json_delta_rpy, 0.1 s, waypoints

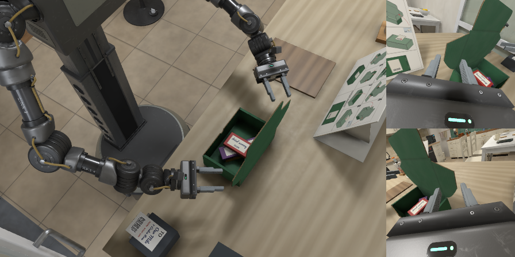R 647 -156 172, 78 60 -18, 61 -79 0, 47. L 648 219 174, 77 -61 -18, -62 -79 1, 47. Base. Camera 894 -478 1265, -34 34 -88, 80 59 -8

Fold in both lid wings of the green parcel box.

{"right": {"position": {"x": 12.6, "y": 10.1, "z": -3.1}, "rotation": {"roll": -0.1, "pitch": 0.1, "yaw": -0.1}}, "left": {"position": {"x": 13.1, "y": -9.7, "z": -4.1}, "rotation": {"roll": 0.1, "pitch": 0.0, "yaw": 0.0}}}
